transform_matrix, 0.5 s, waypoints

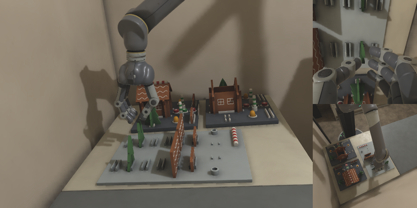R 799 -80 120, 13 -1 -99, 98 -12 13, 14, tips 0 -20 176, 30 17 178, 0 17 178, -30 17 178. Base. Camera 650 855 446, 9 -95 -30, -99 -5 -13
matrix: 0.118 0.984 0.131 0.799 0.993 -0.118 -0.011 -0.080 0.004 0.131 -0.991 0.120; gripper: 0.014; thumb: 0.000 -0.020 0.176; index: 0.030 0.017 0.178; middle: 0.000 0.017 0.178; ring: -0.030 0.017 0.178
base: 0.000 0.000 0.000

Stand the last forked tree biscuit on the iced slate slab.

matrix: 0.127 0.984 0.127 0.798 0.992 -0.125 -0.021 -0.082 -0.004 0.129 -0.992 0.089; gripper: 0.012; thumb: 0.000 -0.020 0.175; index: 0.030 0.018 0.178; middle: 0.000 0.017 0.177
